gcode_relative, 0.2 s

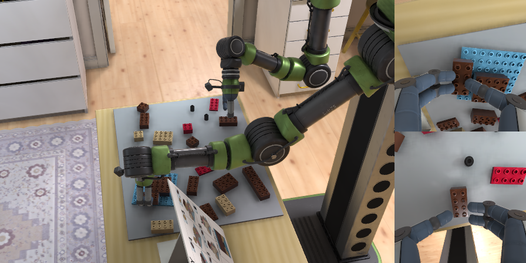R 378 -138 52, 0 0 -100, -17 -99 0, 23, tips 0 -20 129, 12 20 131, -12 20 131. L 699 174 45, 0 0 -100, -24 -97 0, 15, tips 0 16 129, 12 -16 130, -12 -16 131. Base. Camera 733 1135 1200, -14 -72 -68, -98 19 0

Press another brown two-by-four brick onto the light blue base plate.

T1 G91 G1 X0.0 Y0.0 Z0.0 A0.0 B0.0 C0.0 S23.3
T2 G91 G1 X0.6 Y-0.3 Z0.0 A0.0 B0.0 C0.0 S0.0
